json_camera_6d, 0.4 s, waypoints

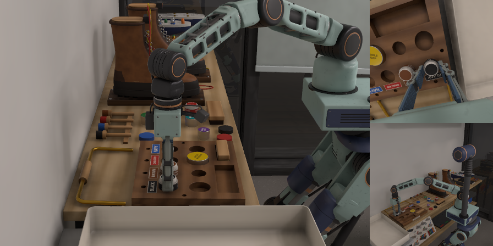R -41 130 1393, -1 93 37, 1 37 -93, 44. Base. Camera 687, 1 -93 -37
{"arm": {"position": [-0.041, 0.130, 1.393], "rotation": [1.000, 0.003, 0.013, 0.011, 0.366, -0.931], "gripper": 0.044}, "base": [0.000, 0.000, 0.000]}

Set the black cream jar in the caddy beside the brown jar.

{"arm": {"position": [-0.040, 0.133, 1.394], "rotation": [1.000, 0.004, 0.013, 0.011, 0.366, -0.931], "gripper": 0.037}, "base": [0.000, 0.000, 0.000]}
